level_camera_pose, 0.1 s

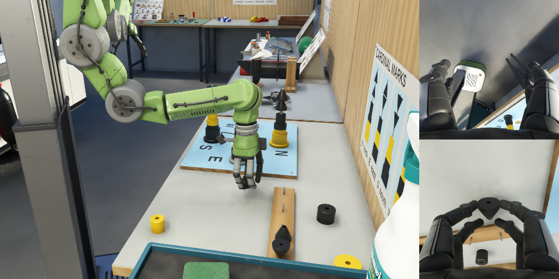R 108 546 954, 8 100 -3, 40 0 91, 33, tips 18 -24 147, 18 24 146, -18 17 145, -18 -18 145. L -377 341 1763, 0 100 0, 91 0 42, 126, tips 18 74 147, 18 -74 147, -18 -74 147, -18 74 147. Base. Camera 598, -1 40 92, 100 1 0
R527636489508600497540500591033t500500500i500500500m500500500r500500500 L406585691500600500591500542126t500500500i500500500m500500500r500500500 B500500500

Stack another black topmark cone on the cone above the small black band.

R527636488521597490544500590018t500509497i500488497m500496498r500504498
